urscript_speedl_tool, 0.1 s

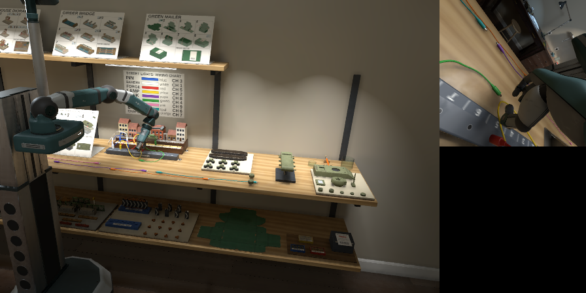R -460 763 1942, -22 97 13, -30 6 -95, 12, tips 18 28 106, 18 66 108, 7 43 74. Base. Camera 822, 1 35 94, 100 -4 0

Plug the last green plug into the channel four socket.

speedl(in_tool([0.023, 0.001, 0.086, -0.06, 0.04, 0.06]), a=5)
rq_move(222)
set_thumb([0.000, 0.000, 0.000])
set_index([0.000, 0.000, 0.000])
set_middle([0.000, 0.000, 0.000])
set_base([0.000, 0.000, 0.00])
